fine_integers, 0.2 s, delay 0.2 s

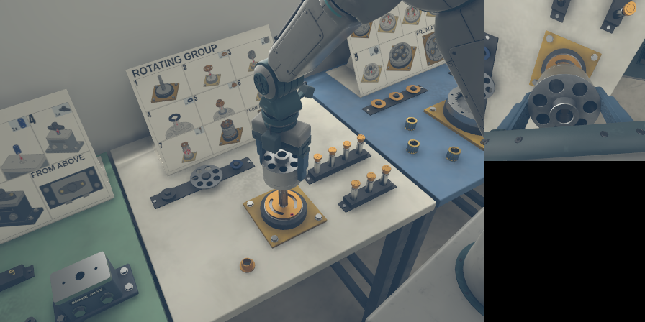R 494 95 163, -1 -1 -100, -96 -27 1, 85. Camera 51 473 746, 61 -38 -69, -60 -79 -10
49434,9538,16303,25011,-18870,-28,8524

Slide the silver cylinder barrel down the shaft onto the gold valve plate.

49423,9533,12739,25021,-18875,-17,7120
